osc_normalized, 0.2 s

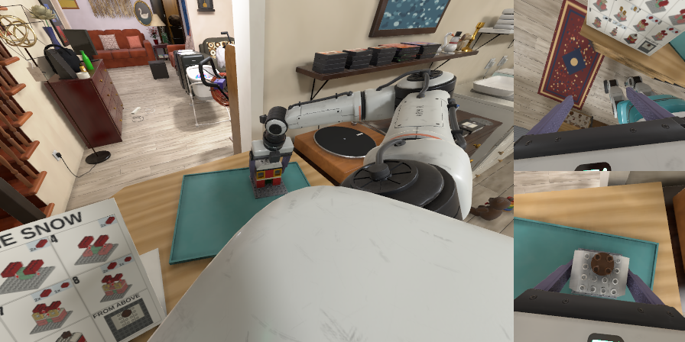R 354 -576 59, 20 -22 -95, -74 -67 0, 109. L 269 258 382, 0 0 -100, 0 -100 0, 128. Base. Head -60 40. Camera 112 -74 533, 38 -66 -65, -87 -50 0

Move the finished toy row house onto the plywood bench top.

[0.000, 0.000, 0.000, 0.000, 0.000, 0.000, -0.45, 0.000, 0.000, 0.000, 0.000, 0.000, 0.000, -1.00, 0.000, 0.000, 0.000, 0.000, 0.000]
